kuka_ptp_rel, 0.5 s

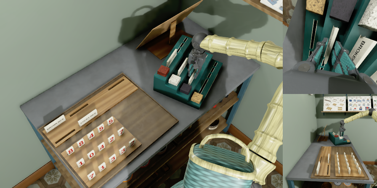R joints 152 51 15 99 -58 -68 78, 726 -514 108, 0 0 -100, 87 49 0, 22. Torso joints 499. Base. Camera -47 294 1337, 52 -31 -80, -52 -85 0

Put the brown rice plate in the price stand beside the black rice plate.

PTP_REL {A1 1.33, A2 -5.01, A3 3.98, A4 -0.28, A5 4.63, A6 -3.40, A7 3.73}
